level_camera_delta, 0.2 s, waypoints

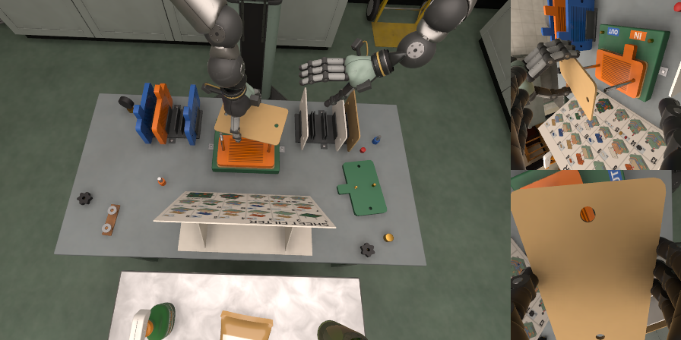R -13 690 436, 15 98 11, 29 -15 95, 108, tips 0 -65 146, 23 60 147, 0 60 147, -23 60 147. L 185 612 477, -78 63 2, 63 78 -3, 126, tips 0 74 145, 23 -73 146, 0 -74 146, -23 -73 146. Base. Camera 906, 2 93 37, 100 -3 0

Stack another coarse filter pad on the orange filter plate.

R491512483492481509486t500521503i500490501m500489501r500489501 L500500500t500502500i500499500m500500500r500499501 B500500500
